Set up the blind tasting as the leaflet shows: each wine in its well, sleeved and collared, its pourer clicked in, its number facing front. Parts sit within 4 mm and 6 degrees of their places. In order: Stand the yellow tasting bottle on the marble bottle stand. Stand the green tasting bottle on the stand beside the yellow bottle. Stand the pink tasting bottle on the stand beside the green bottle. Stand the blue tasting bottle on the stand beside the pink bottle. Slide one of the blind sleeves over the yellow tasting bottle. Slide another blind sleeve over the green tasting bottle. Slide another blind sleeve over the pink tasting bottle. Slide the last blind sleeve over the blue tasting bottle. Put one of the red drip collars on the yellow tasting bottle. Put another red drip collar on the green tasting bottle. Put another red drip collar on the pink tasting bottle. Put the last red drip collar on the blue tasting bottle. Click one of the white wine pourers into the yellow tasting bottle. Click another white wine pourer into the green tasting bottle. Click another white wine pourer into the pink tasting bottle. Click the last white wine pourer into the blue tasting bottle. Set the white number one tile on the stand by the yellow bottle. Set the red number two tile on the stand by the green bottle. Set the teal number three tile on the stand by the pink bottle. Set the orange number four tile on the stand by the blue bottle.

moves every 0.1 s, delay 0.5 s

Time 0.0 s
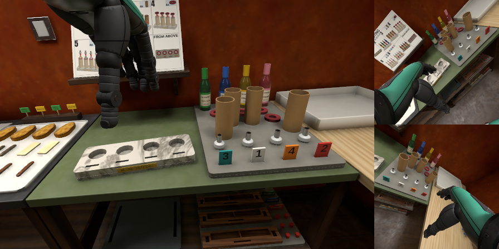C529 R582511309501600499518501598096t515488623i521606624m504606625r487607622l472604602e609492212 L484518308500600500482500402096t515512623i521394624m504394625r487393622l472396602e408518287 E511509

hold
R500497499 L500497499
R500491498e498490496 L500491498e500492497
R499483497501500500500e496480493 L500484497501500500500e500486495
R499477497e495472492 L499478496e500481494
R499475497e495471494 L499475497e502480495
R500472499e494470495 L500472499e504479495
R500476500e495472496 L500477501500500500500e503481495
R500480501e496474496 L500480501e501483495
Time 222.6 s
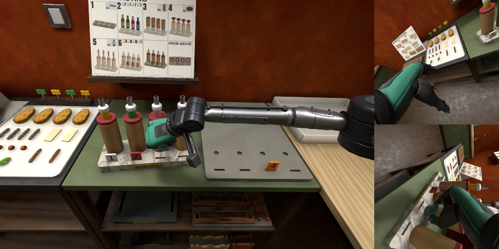C540 R483609359505583555402514487017t515524624i515568625m507545563r490542556l478542551e584548314 L380574288500600500536500407096t515512623i521394624m504394625r487393622l472396602e383533179 E478533

hold
hold
hold
hold
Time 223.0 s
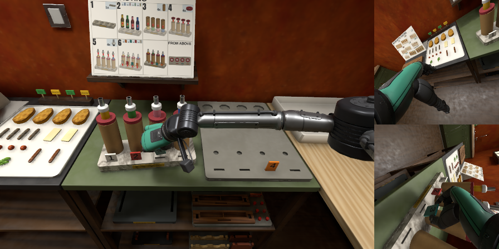C540 R481613359505583556402514487017t515524624i515568625m507545563r490542556l478542551e581549315 L380574288500600500536500407096t515512623i521394624m504394625r487393622l472396602e383533179 E478533

R499501500
R498503499
R498505497
R499505496
R499503495
R500503496
R500503497
R499503498
R498502501
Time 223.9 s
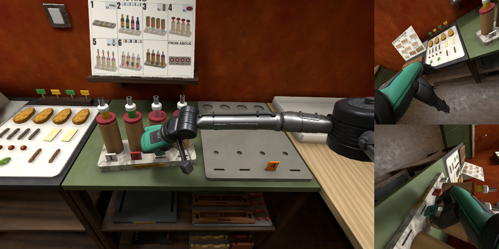C540 R480614359505583556402514487017t515524624i515568625m507545563r490542556l478542551e581550315 L380574288500600500536500407096t515512623i521394624m504394625r487393622l472396602e383533179 E478533

R497501504
R499502507500501503500
R501504510500500506500
Rt503520495r500501500
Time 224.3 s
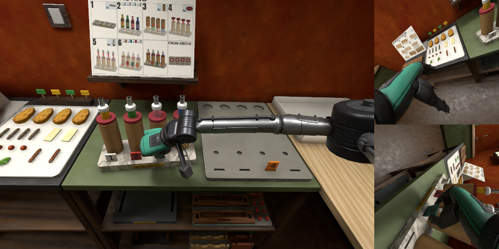C540 R480616357504583556402514487017t515524624i515568625m507545563r490542556l478542551e581551315 L380574288500600500536500407096t515512623i521394624m504394625r487393622l472396602e383533179 E478533

R500503503499500502500
hold
hold
hold
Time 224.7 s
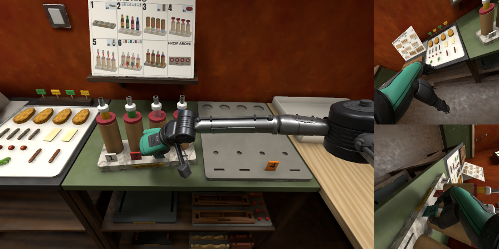C540 R479616359504583556402512488017t515524624i515568625m507545563r490542556l478542551e580552316 L380574288500600500536500407096t515512623i521394624m504394625r487393622l472396602e383533179 E478533

R502503503500500504500
R504506505500500507500
R504507505499500507500
R502506503
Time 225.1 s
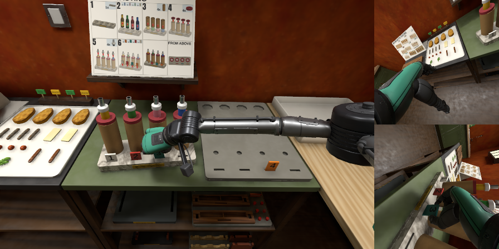C540 R480617360500584555401508488018t515524624i515568625m507545563r490543556l478542551e581552315 L380574288500600500536500407096t515512623i521394624m504394625r487393622l472396602e383533179 E478533

hold
R500502501
hold
hold
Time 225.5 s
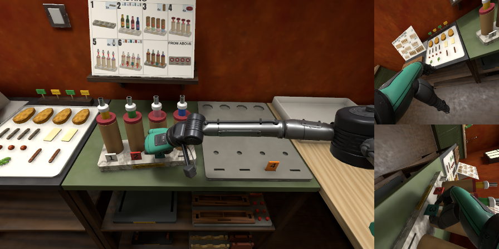C540 R480619361495584555401502488018t516524624i515568625m507545563r490543556l478542551e583553314 L380574288500600500536500407096t515512623i521394624m504394625r487393622l472396602e383533179 E478533

R501500500t502515496i502487496
Rt500505499i500495499
Rt500499500i500501500
R500498501t500498500
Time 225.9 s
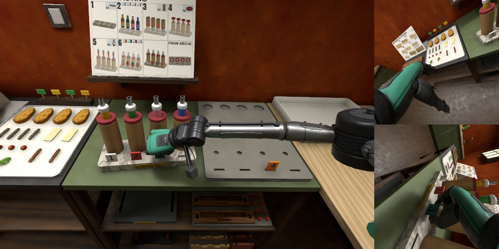C540 R481620362494584554401500488017t516524624i515568625m507545563r490543556l478542551e584554314 L380574288500600500536500407096t515512623i521394624m504394625r487393622l472396602e383533179 E478533

R500491501t500498500i500501500
R501483500t500498500i500502500
R508478496t500495500i500506500m500500502r500499501l500499501
R517476493t500493500i500508500m500499505r500500503l500500503
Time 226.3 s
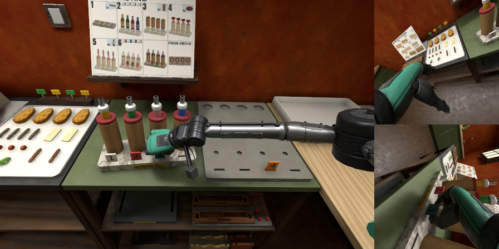C540 R481620361494584554401500488018t516524624i515569625m507545563r490543556l478542551e584554313 L380574288500600500536500407096t515512623i521394624m504394625r487393622l472396602e383533179 E478533

R529472490t499494500m500500506r500499504l500499504
R539469488499500500500m500500506r500497504l501498506
R545468489498501500500m500500506r500498506
R548470491496501500500i500501500l501499502
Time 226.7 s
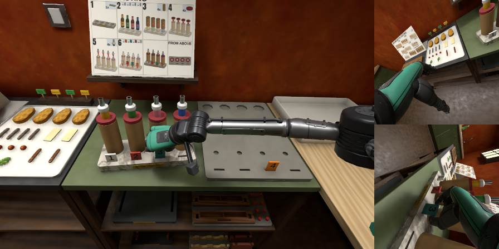C540 R481616361494584554401500488022t516521624i515571625m507545563r490543556l478542551e585552313 L380574288500600500536500407096t515512623i521394624m504394625r487393622l472396602e383533179 E478533

R551475496494501500500m500499503l500500502
R554481501492502499500r500500502
R556488504490502499500
R557494505489502499500l501500501
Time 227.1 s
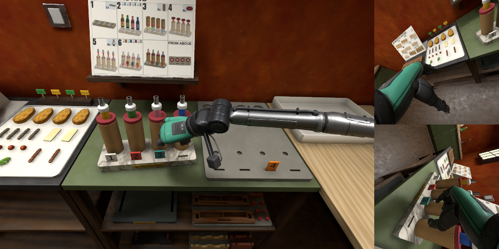C540 R495603357494584554401500488032t515514624i515579625m507544570r490540561l478540556e597546307 L380574288500600500536500407096t515512623i521394624m504394625r487393622l472396602e383533179 E478533

R557498503487503499500
R557502501485504499500
R557509499486504499500
R556516498488503499500
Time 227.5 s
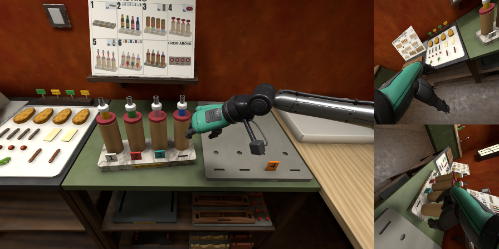C540 R517594356495589546400500490032t515514624i515579625m507543574r490540565l478540559e611540293 L380574288500600500536500407096t515512623i521394624m504394625r487393622l472396602e383533179 E478533

R554522498492502498500
R552525498495501499500
R551527498497501499500
R548528498
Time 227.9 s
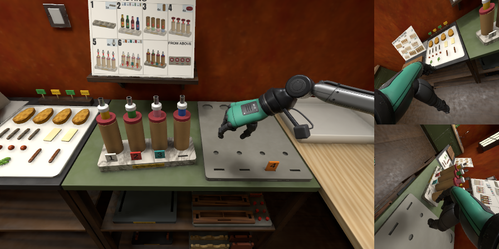C540 R541594356497596529400499495032t515514624i515579625m507543574r490540566l479540559e618538282 L380574288500600500536500407096t515512623i521394624m504394625r487393622l472396602e383533179 E478533

R537524498e502504495 Le499500500
R525518499
R513509500
R505504499
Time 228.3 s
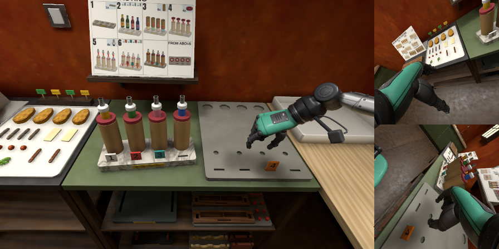C540 R564604354499598519400499497032t515514624i515579625m507543574r490540566l479540559e621537275 L380574288500600500536500407096t515512623i521394624m504394625r487393622l472396602e383533179 E478533

R501501500
hold
hold
hold
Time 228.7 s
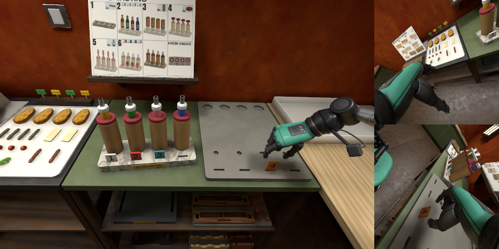C540 R578613354499598518400500498032t515514624i515579625m507543574r490540566l479540559e622537273 L380574288500600500536500407096t515512623i521394624m504394625r487393622l472396602e383533179 E478533

R499507500
R498515499
R498518499
R499516500
R500510500
hold
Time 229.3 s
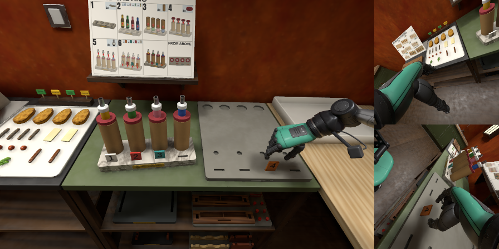C540 R578614354500598518400500498032t515514624i515579625m507543574r490540566l479540559e622537273 L380574288500600500536500407096t515512623i521394624m504394625r487393622l472396602e383533179 E478533

hold
hold
hold
hold
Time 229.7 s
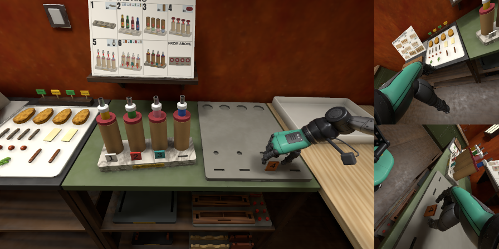C540 R578620353500598518400500498032t515514624i515579625m507543574r490540566l479540559e621538275 L380574288500600500536500407096t515512623i521394624m504394625r487393622l472396602e383533179 E478533

R499500500
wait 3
R500499500t500506500i500495500
R500498500t500511500i500489500
Rt500512500i500488500
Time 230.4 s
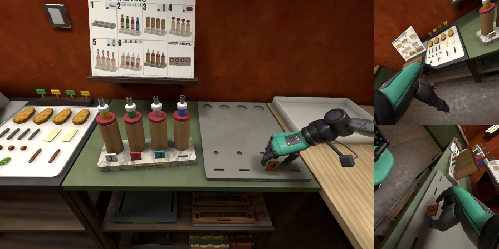C540 R578621354500598518400500498032t515514624i515579625m507543574r490540566l479540559e621538275 L380574288500600500536500407096t515512623i521394624m504394625r487393622l472396602e383533179 E478533

Rt500501500i500498500
Rt501505499i501494499m500500499r500500499l500500499
R500498500t501513497i502487497m500500497r500500497l500500497
R500490500t502521494i503480494
R497481500t501520495m500500497r500500497
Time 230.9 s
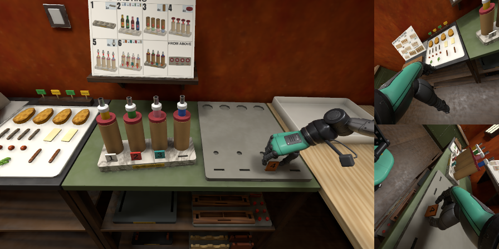C540 R578621354500598518400500498022t515521624i515572625m507543574r490540566l479540559e621538275 L380574288500600500536500407096t515512623i521394624m504394625r487393622l472396602e383533179 E478533

R484473501i502481494m500500497r500500497l501501498
R469469503m500500497l501501498
R457472504501499500500t502520495m500500497r500500497l501501498
R451477504503498499500i502482495m500500497r500501497l500500498
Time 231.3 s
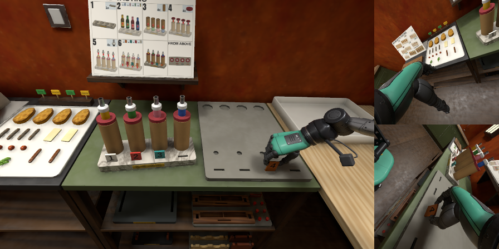C540 R578620354500598518400500498017t515524624i516569625m507543572r490540564l479540558e621538275 L380574288500600500536500407096t515512623i521394624m504394625r487393622l472396602e383533179 E478533

R448482505506498498500
R447487504509497498500m500500497r500501497l500500498
R448492503513496497500
R450495503516495497500
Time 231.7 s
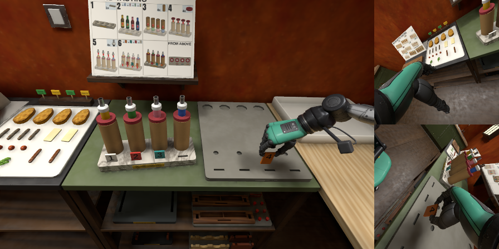C540 R569609355500598519400500498017t515524624i516568625m507543568r490540561l479540555e621537274 L380574288500600500536500407096t515512623i521394624m504394625r487393622l472396602e383533179 E478533

R449496503516494497500m500501498r500501499l500501499
R447498504515495496500
R446504504512496497500e479505531
R446510504509497498500m500501500r499502499e473505534
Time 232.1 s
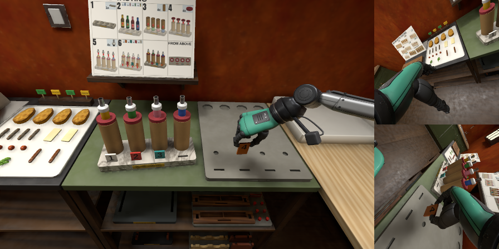C540 R547602357502596529400504494016t515525624i516569625m507543565r490541558l478541553e619538280 L380574288500600500536500407096t515512623i521394624m504394625r487393622l472396602e383533179 E478533

R449516505505498499500
R454523504503499500500
R468525503
R482522502
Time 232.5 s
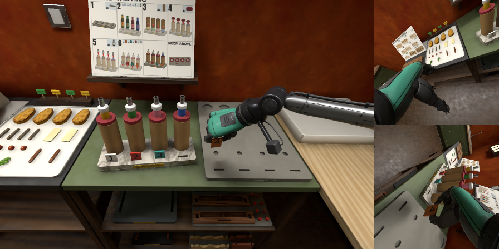C540 R525601359505587549401512489017t515525624i516569625m507544563r490542556l478542551e614540290 L380574288500600500536500407096t515512623i521394624m504394625r487393622l472396602e383533179 E478533

R494514501
hold
hold
hold
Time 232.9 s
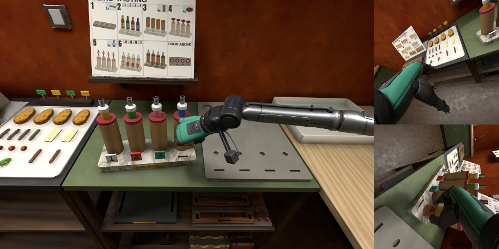C539 R504608361504583556402514487017t515525624i516569625m507545563r490543556l478542551e601544304 L380575288500600500536500407096t515512623i521394624m504394625r487393622l472396602e383533179 E478533

R500500500
hold
hold
hold
